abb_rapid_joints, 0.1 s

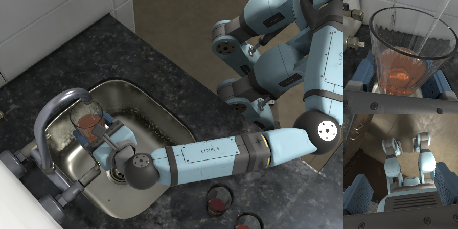R joints 114 17 -84 105 -64 96 -89, 431 4 436, 0 0 -100, 0 -100 0, 94. L joints 27 64 -19 70 -38 57 -79, 662 622 203, 69 -71 -17, -71 -70 3, 63. Torso joints 329. Camera 505 1044 974, -3 -51 -86, -100 3 2
T_ROB_R: MoveAbsJ [114.3,17.1,-83.6,105.1,-63.8,96.4,-89.2], vmax, fine, tool0;
T_ROB_R: g_MoveTo 94.0;
T_ROB_L: MoveAbsJ [27.4,64.3,-19.3,70.1,-37.8,56.7,-79.2], vmax, fine, tool0;
T_ROB_L: g_MoveTo 63.1;
Set_torso [329.2];

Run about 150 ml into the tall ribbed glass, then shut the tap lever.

T_ROB_R: MoveAbsJ [114.3,16.6,-83.7,104.6,-63.9,96.5,-89.2], vmax, fine, tool0;
T_ROB_L: MoveAbsJ [29.5,63.5,-19.9,66.8,-38.1,60.6,-80.2], vmax, fine, tool0;
T_ROB_L: g_MoveTo 53.0;
